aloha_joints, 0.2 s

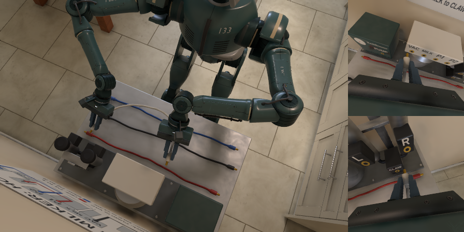R joints 90 59 -105 108 -139 56 -106, 573 -292 98, 70 -7 -71, -10 -99 0, 15. L joints 106 21 -101 100 -122 79 -90, 574 56 222, 71 8 -70, 11 -99 0, 15. Torso joints 350. Base. Camera 706 130 1072, -30 -13 -94, -42 91 0
[1.844, 0.373, -1.764, 1.739, -2.136, 1.386, -1.574, 0.14, 1.576, 1.036, -1.834, 1.891, -2.421, 0.973, -1.843, 0.14, 0.350, 0.000, 0.000, 0.000]

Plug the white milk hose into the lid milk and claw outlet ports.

[1.833, 0.351, -1.751, 1.707, -2.130, 1.316, -1.650, 0.00, 1.544, 1.043, -1.849, 1.850, -2.425, 0.848, -1.923, 0.00, 0.350, 0.000, 0.000, 0.000]
